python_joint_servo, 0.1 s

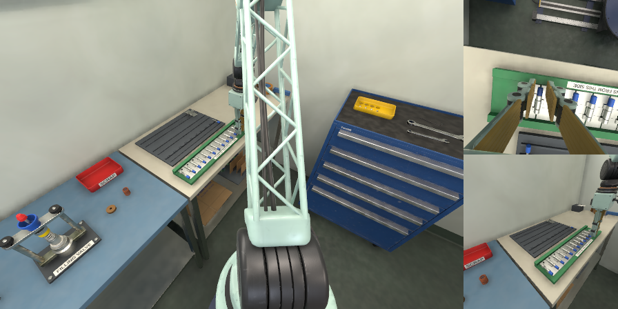R joints 52 45 101 0 34 -54, 518 -627 46, 0 0 -100, -3 100 0, 23. Torso joints 153. Camera 28 143 726, 42 -58 -70, -81 -58 0
arm.servo_j([0.909, 0.786, 1.759, -0.004, 0.592, -0.937])
arm.gripper.move(0.023)
torso.move(0.153)

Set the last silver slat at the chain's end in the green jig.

arm.servo_j([0.897, 0.770, 1.738, -0.004, 0.630, -0.978])
arm.gripper.move(0.055)
